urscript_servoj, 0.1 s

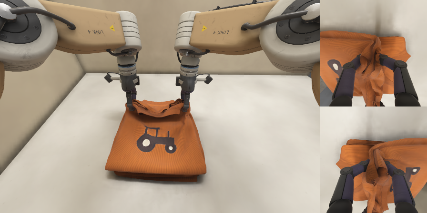R joints 122 -13 -141 54 -60 63 -21, 463 -97 885, -16 0 -99, -99 2 16, 2, tips 0 -9 143, 0 10 145. L joints 122 -12 -143 55 -59 64 -24, 468 113 886, -16 1 -99, 99 -2 -16, 3, tips 0 9 143, 0 -11 146. Torso joints 380. Base. Head 0 46. Camera 117 0 1250, 69 0 -72, 0 -100 0
servoj([2.1273, -0.2354, -2.4577, 0.9466, -1.0418, 1.0976, -0.3615]) # right
rq_move(250) # right
set_thumb([0.000, -0.009, 0.143]) # right
set_index([0.000, 0.010, 0.145]) # right
servoj([2.1316, -0.2174, -2.4938, 0.9525, -1.0262, 1.1094, -0.4187]) # left
rq_move(248) # left
set_thumb([0.000, 0.009, 0.143]) # left
set_index([0.000, -0.011, 0.146]) # left
set_torso([0.380])
set_base([0.000, 0.000, 0.0000])
set_head([0.0001, 0.7992])

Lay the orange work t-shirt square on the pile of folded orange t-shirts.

servoj([2.1344, -0.2129, -2.4161, 0.9797, -1.0489, 1.0268, -0.3481]) # right
rq_move(204) # right
set_thumb([0.000, -0.024, 0.145]) # right
set_index([0.000, 0.023, 0.146]) # right
servoj([2.1397, -0.1895, -2.4442, 0.9901, -1.0334, 1.0316, -0.4040]) # left
rq_move(204) # left
set_thumb([0.000, 0.024, 0.146]) # left
set_index([0.000, -0.023, 0.147]) # left
